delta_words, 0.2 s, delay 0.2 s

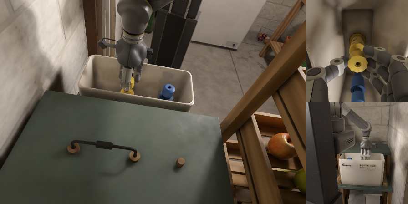R -1 511 511, 0 100 0, 13 0 99, 38, tips 0 -30 176, 30 21 176, 0 31 178, -30 21 176. Camera 1392, 13 76 63, 98 -17 0

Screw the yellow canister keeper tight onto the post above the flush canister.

R down 1 away 2 cw 45 close 14t500501500i500500500m500499500r500500500
